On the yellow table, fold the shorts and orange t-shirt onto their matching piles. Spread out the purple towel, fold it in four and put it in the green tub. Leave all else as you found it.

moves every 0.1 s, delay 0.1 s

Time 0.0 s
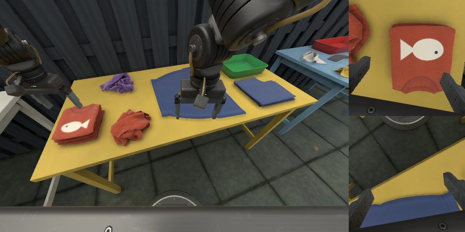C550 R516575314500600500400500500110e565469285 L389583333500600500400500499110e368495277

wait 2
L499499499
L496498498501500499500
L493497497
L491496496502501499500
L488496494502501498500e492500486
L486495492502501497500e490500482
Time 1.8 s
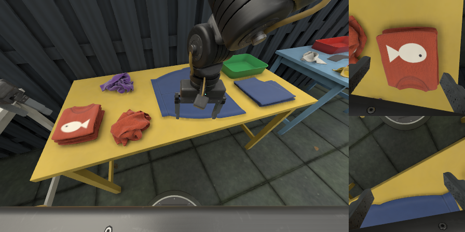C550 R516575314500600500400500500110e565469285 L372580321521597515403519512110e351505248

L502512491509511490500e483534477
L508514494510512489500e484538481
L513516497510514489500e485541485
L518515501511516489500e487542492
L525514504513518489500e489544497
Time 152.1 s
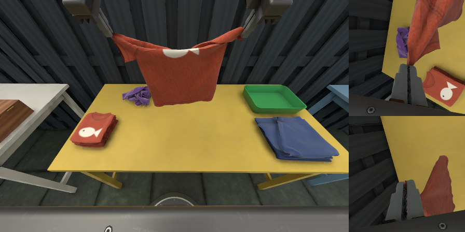C550 R555529364501587550500550413004e597476284 L445529363500586551500551414002e401476285

hold
hold
hold
R501502496499500501500 L500502496499500500500
R501504491498500501500 L499505491498500501500
R502508484497500500500 L499509485496500501500
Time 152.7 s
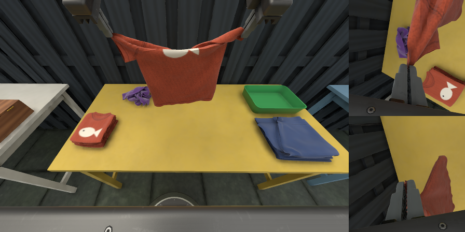C550 R555529363500587550500550413004e597476284 L445529363500586550500550414002e401476285

R502511479496500500500 L498512480495500500500
R502515475494500500500 L498515475494500500500e491501494
R502519473493500500500 L497519473494500500500e492498490
R502523473493500500500 L497523474493500500500e494497490
R503526476493500500500 L497526477492500500500e493500496
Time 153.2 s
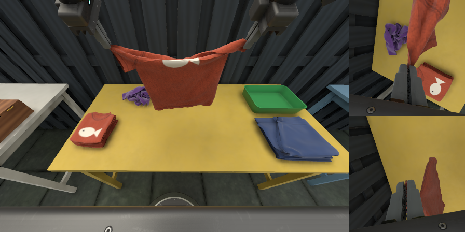C550 R556535353500590543500543410004e602477282 L445535353500590543500543410002e398476283

R502529484492499500500 L498529484492500500500e493506505
R502532491492499500500 L498533491492500500500e495510512
R501536499493500500500 L498536500494500500500
R501538504495500500500e502514517 L498538505494500500500
R501540507496500500500e501515519 L498539507495500500500
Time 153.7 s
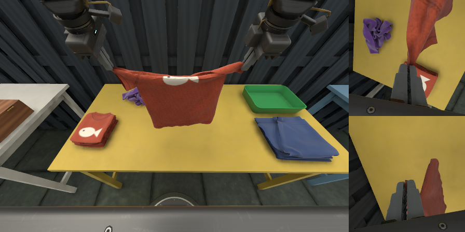C550 R557550346500595532500532405004e606482286 L443550347500595532500532405002e395479285

R501541509496500500500e500517521 L499541509496500500500e497523526
R501542511496500501500e499520524 L499542511496500500500
R501542513496500500500 L499542513496500500500
R500542515496500500500 L499542514496500500500
R501541515496500500500 L499542515496500500500
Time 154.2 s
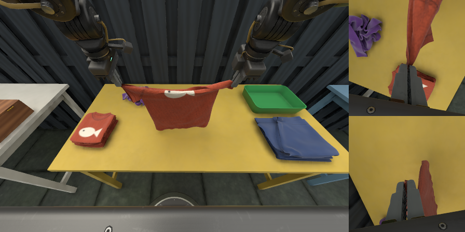C550 R558570351500597525500525403004e606490297 L443570351499597525500525403002e395490298

R500539515496500500500 L499540516496500500500
R500538517496500500500 L500538517496500500500
R500537521496500500500e489522522 L500536520496501500500
R500536524496500500500e485522522 L500536524496500500500
R500535527495500500500e484526523 L500535527496500500500
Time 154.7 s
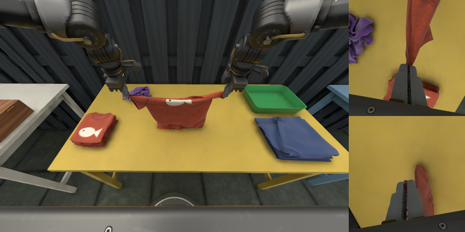C550 R558590360500598518500518402004e602502309 L443590360499598517500517402002e398502310

R500535528495500500500e486533525 L500535528496500500500
R500535527496500500500 L500534527496500500500
R500535524497500500500 L500534524496500500500
R500535518498500500500 L500535518e510536518
R499535511 L500536512499500500500e504538515
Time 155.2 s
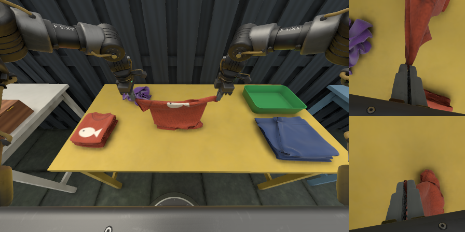C550 R558608372500600510500510400004e594517320 L443607372499600510500510400002e407515320

R499537502499500500500 L499538502e498532510
R499539494e506531507 L499539494
R501539488e512531504 L500539487
R501538483 L500538483
R500534481501500500500 L501534481
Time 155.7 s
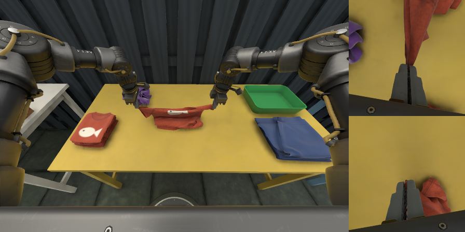C550 R558626373500600508500508400004e594530324 L442626373499600509500509400002e407530325

R499531479502500500500 L500531479502500500500
R499526479504500500500 L499526479503500500500
R500523478504500501500 L500523478504500500500
R500519479504500501500 L500519479504500499500e486516497
R500515481503500500500 L500516481504500499500e484518496
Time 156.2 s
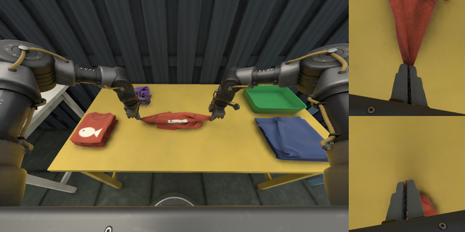C550 R557641363500599513500513401004e600540324 L443641364499599512500512401002e402538325

R500511485502500500500 L500511486e489513497
R500508489502500500500 L499508489502500500500e493509498
R500504494
hold
hold
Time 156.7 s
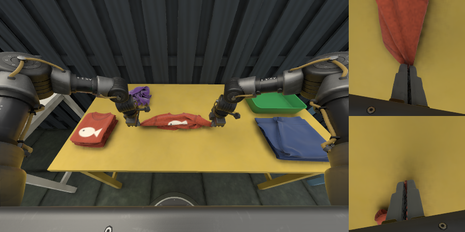C550 R557646357499599517500517401004e603543323 L443646357500599517500517401002e397544323

hold
hold
hold
R500500500500500500531 L500500499500500500533
hold
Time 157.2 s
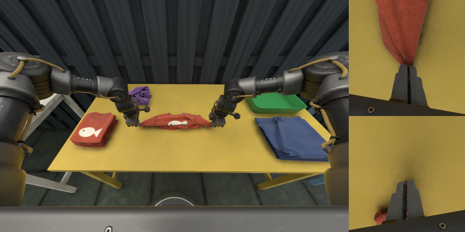C550 R557646357499599517500517401004e603543323 L442646357500599517500517401002e397544323

hold
L500500500
hold
hold
hold
hold
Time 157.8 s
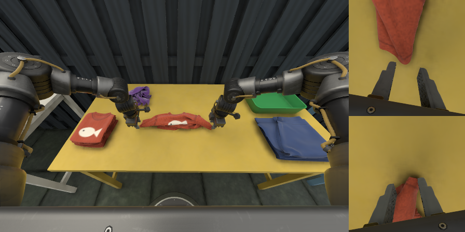C550 R557646357499599517500517401035e603543323 L442646357500599517500517401035e396544323

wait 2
R501492501 L500493502
R502485503499500499500 L500485503499500500500
R502476506498500499500 L501477506498501500500
R501474508497499499500e496479499 L501473508497501500500
R497476510497499500500 L504476510497500500500
R494482511496500500500 L507481511496500500500
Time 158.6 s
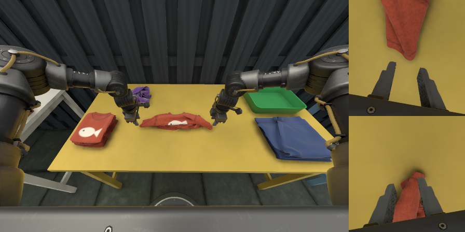C550 R558638359500599515500515401035e603538322 L443639359500599515499515401035e397539323

R488486512496500500500 L512487511496500500500
R482488514496500500500 L517488512496500500500
R475489514496500500500 L523489513496500500500
R469490514495500500500 L528490513495500500500
R463492515495500500500 L533492513495500500500
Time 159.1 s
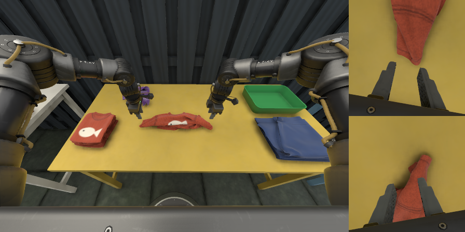C550 R551631365500600508500508400035e593533325 L449631365500600508500508400035e405535326

R461495516495500500500 L535495513495500500500
R465498514496500500500 L531498512496500500500
R473499510497500500500 L524499509497500500500
R484499505 L513499504
L506499501
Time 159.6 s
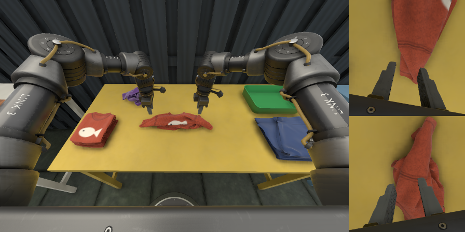C550 R535629372500600500500500400035e574535330 L464629371500600500500500400035e424536329

hold
hold
hold
hold
R499502501500500500505 L502502501500500500505
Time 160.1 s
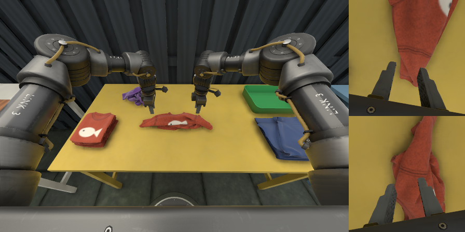C550 R533629372500600500500500400035e572535330 L465629371500600500500500400035e426536330

R498505502 L504504502
R497508504 L507508504
R497511505 L509510505
R497512505 L510512506
R497513505 L510512506
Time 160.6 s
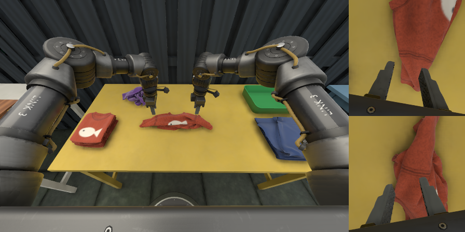C550 R532631374500600500500500400040e569538331 L468632373500600500500500400040e429538330

R497513504500500499500 L509514504500500501500
R497514503e488507501 L507514503
R498514502 L505514502
R498514502 L503515502
R499515500 L502515501
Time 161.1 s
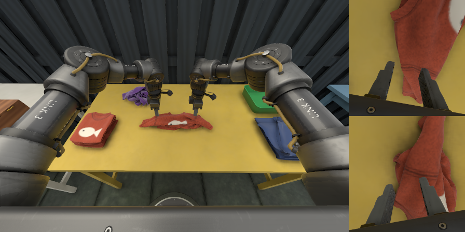C550 R530638376501600500500500400040e565542331 L472638375499600500500500400040e436544331

R499516500 L502516501
R499516501 L501516500
R499514501 L501515500
R499512500 L500513500
R500508500 L500510500
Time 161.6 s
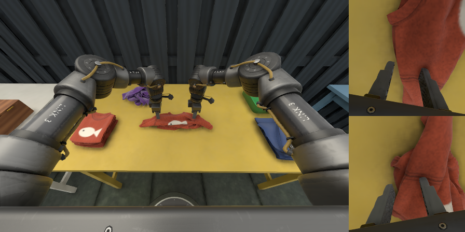C550 R530646376501600500500500400040e563548332 L472646375499600500500500400040e438549331

R500505499 L500505500
hold
hold
hold
R500500500500500500460 L500500500500500500460
hold
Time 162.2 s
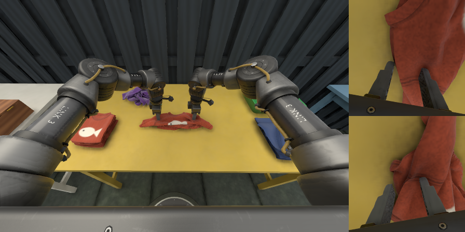C550 R530648376501600500500500400040e562549332 L473648375499600500500500400040e439551331

hold
hold
hold
hold
hold
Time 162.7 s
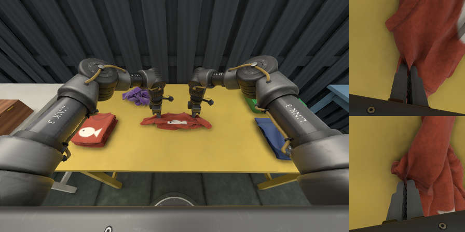C550 R530648376501600500500500400003e562549332 L473648375499600500500500400004e439551331

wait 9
R500494500 L500494500
R500487500 L500487500
R500478500500501501500 L500478500
R500473499 L500473499
R501470500 L500470499
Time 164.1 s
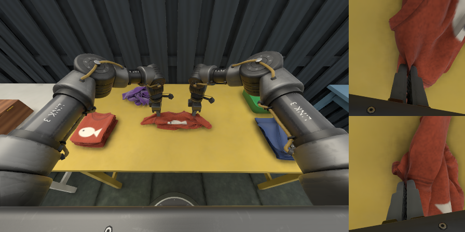C550 R530642376500600500500500400003e564546332 L473643375499600500500500400004e438548331

R501470500 L500469500
R501470500 L500470500499500499500
R500470499 L500470500
R501470499 L500469499
R500471499 L500471499
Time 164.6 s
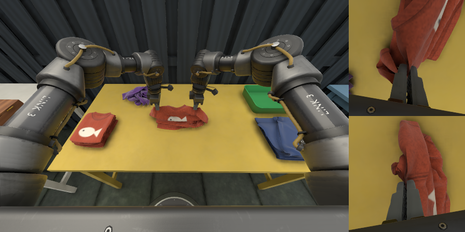C550 R530628376500600500499500400003e566537330 L473628375500600500500500400004e436538330

R501475500 L500475500
R500482500e499485497 L500481500
R501490500 L500490500
R500496500
hold
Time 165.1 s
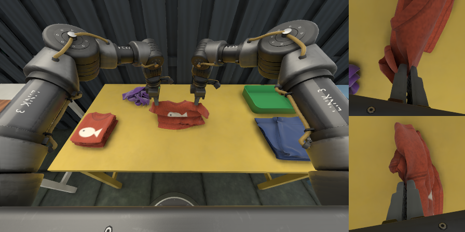C550 R530619376500600500499500400003e567529329 L473619375500600500500500400004e435531329

L500500500
hold
hold
hold
hold
hold
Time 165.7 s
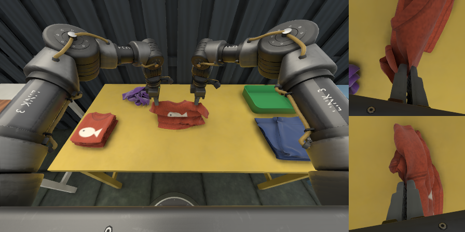C550 R530619376500600500499500400003e567529329 L473619375500600500500500400004e435531329

hold
hold
hold
hold
hold
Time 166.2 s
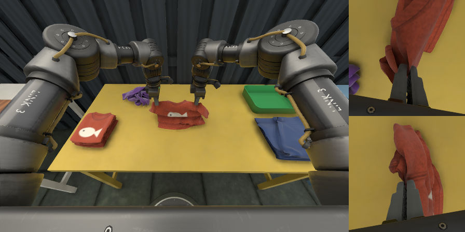C550 R530619376500600500499500400003e567529329 L473619375500600500500500400004e435531329

hold
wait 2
R500492500501500500500 L500492500501500500500
R501483500502500500500 L499483500502500500500
R501471500503500500500 L499471499503500500500
R501463499504500500500 L499462499504500500500
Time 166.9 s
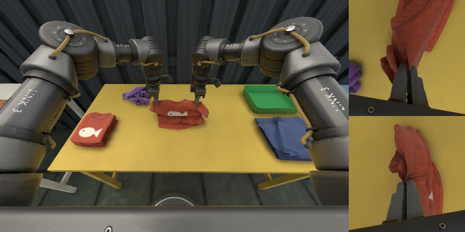C550 R530616376500600501500501400003e568527328 L473616375500600501500501400004e434529328

R501455499505500500500 L500455500505500500500
R501453499506500500500 L499452501506500501500e496464487
R501451500506500500500 L499451501506500501500e498461484
R501450500506500500500 L499450501506500500500e498462483
R501450500506500500500e503467483 L500451501506500500500
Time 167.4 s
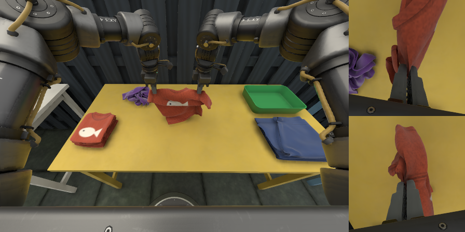C550 R531595376500599510500510401003e572514324 L472595376500600510500510400004e432513323

R500450500507500500500e500462480 L500450502507500500500
R500451501507500499500e498463478 L500451502507500500500
R500451501507500499500 L500450502508500500500e502467479
R500451503508500500500 L500450502508500500500e504467477
R500451503508500500500 L500451503508500501500
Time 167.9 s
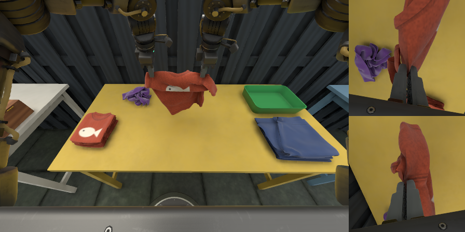C550 R531571376500598521500521402003e572497315 L472571377500598521500521402004e431498315

R501453504508500500500 L500454504507500500500
R500458504507500500500 L500458504507500500500
R500467504505500500500 L500467503506500500500
R499476503504500500500 L500476503504500500500
R500487502 L500487502502500500500
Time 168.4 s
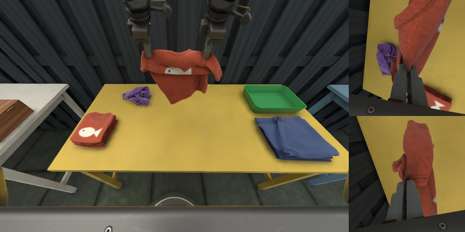C550 R531549378500595532500532405003e570487307 L472549378500595532500532405004e434487306

L500495501
hold
R500500500
hold
hold
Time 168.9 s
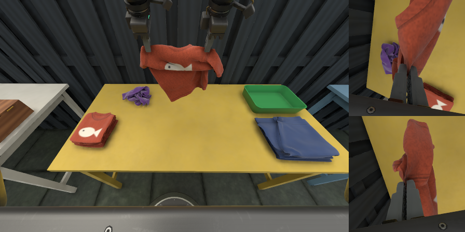C550 R531546378500594534500534406003e569486306 L472546379500594534500534406004e434485305

hold
hold
hold
hold
R500499499
hold
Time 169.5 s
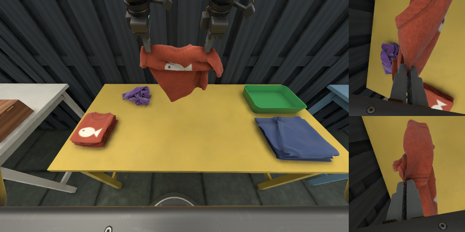C550 R531546378500594534500534406003e570486306 L472546379500594534500534406004e434485305

hold
hold
hold
hold
hold
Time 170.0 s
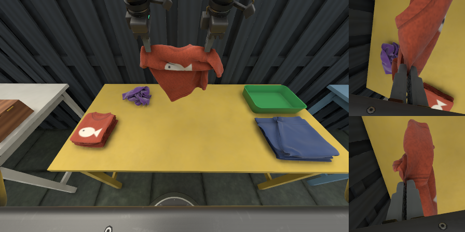C550 R531546378500594534500534406003e570486306 L472546379500594534500534406004e434485305

hold
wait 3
R500500500501500500509
hold
hold
hold
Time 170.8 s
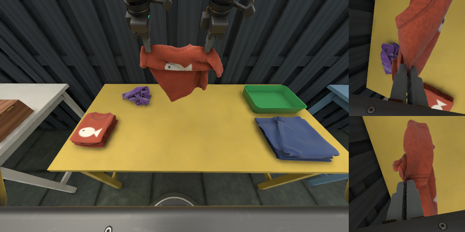C550 R531546378500594535500535406003e570486306 L472546379500594534500534406004e434485305

hold
hold
hold
R500499499500500500509
hold
R500500500500500500509
R500500500
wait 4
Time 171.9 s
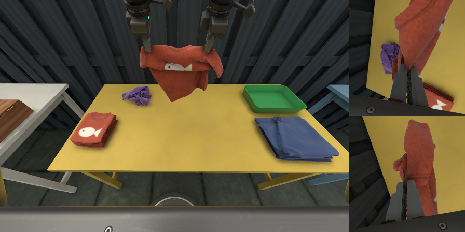C550 R531546378500594535500535406004e570486306 L472546379500594534500534406004e434485305

hold
R500500500500500500540
R500500500500500500540
R500500500500500500540
R500500499500500500528
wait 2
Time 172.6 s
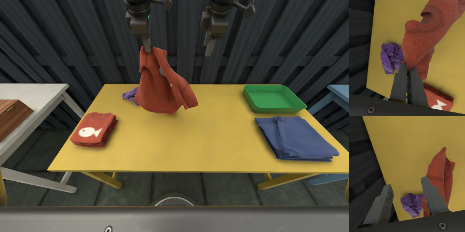C550 R531546378500594535500535406045e570486306 L472546379500594534500534406004e434485305

R500499500
hold
hold
hold
hold
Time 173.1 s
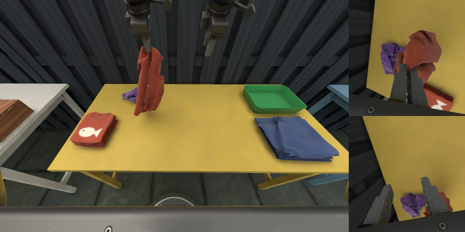C550 R531546378500594535500535406045e570486306 L472546379500594534500534406004e434485305

hold
R503500499499499501500 L501498499
R507500499498499503500 L501497497
R512501498497498506500 L503495496499500500500
R515501497496497508500 L505494494498500500500
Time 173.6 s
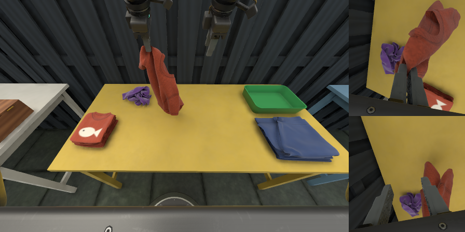C550 R533546378497594533500533406045e572486306 L473546378500594534500534406004e435485305

R519502495495497510500 L506492493498500500500
R520504495495497511500 L506491492498500500500e509493493
R519505495494496513500 L506491491497500500500e511492491
R516505495494496513500 L507491491497500500500e512492492
R514507494494497513500 L506491492498500500500e510494494
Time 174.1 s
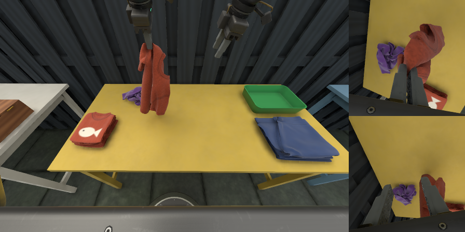C550 R541548376478594524500525403045e588490306 L475542374500595530500530405004e438483302

R511508494495497514500 L506492492498500500500
R507508494495497514500 L506493492498500500500
R504508493495497514500 L506494493497500500500
R501510493495498514500 L506495493
R500512493495498514500 L506495493498500500500
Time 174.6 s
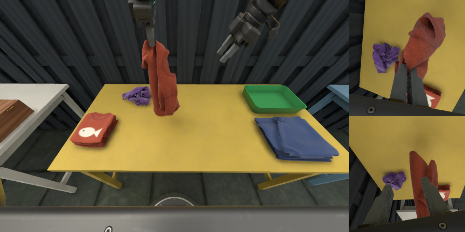C550 R545552373456589515500516401045e603499306 L478538371500597526500526403004e443481300

R498516493495498514500e526525499 L506494493498500500500e509495492
R496517492496498514500 L506494493497500500500e511495491
R496520492496499514500 L506495493
R495520491496499515500 L506495493498500500500
R493523492495499515500 L506496494498500500500
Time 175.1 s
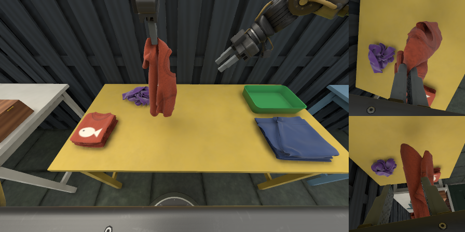C550 R544560370436577507500509400045e616512306 L481536368500597523500523403004e448479297

R492525492496499515500 L505496494498500500500
R490526491496499514500 L505496494498500500500
R488525491497499514500 L505496494498500500500
R487523492497500513500 L505497495498500500500
R488522493497500511500 L504498496
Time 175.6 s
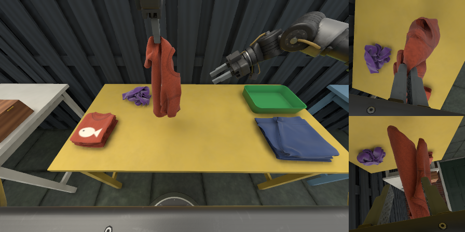C550 R539572365420559501500502400045e626531306 L484534365500598519500519402004e452479295

R490517494498500508500 L503499497499500500500
R492512496499500506500 L502500498
R495506497
hold
L500499499
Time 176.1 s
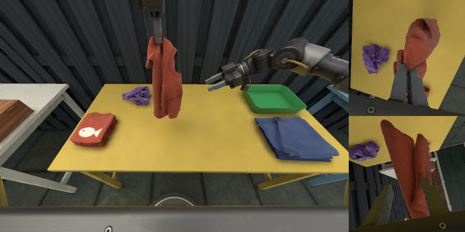C550 R535579363414550500500500400045e629542305 L485534364500598518500518402004e454479294

R500500500
hold
hold
hold
hold
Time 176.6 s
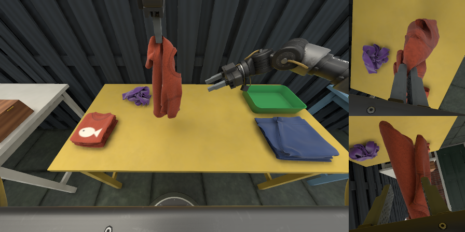C550 R536579363414550500500500400045e629542305 L485534364500598518500518402004e454479294

hold
hold
hold
hold
hold
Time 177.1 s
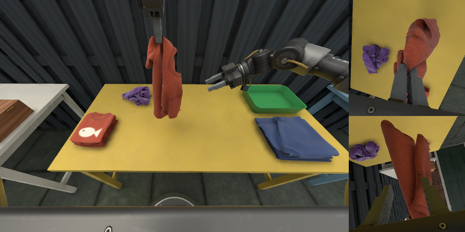C550 R536579363414550500500500400045e629542305 L485534364500598518500518402004e454479294

R499500500
hold
hold
R500500501
hold
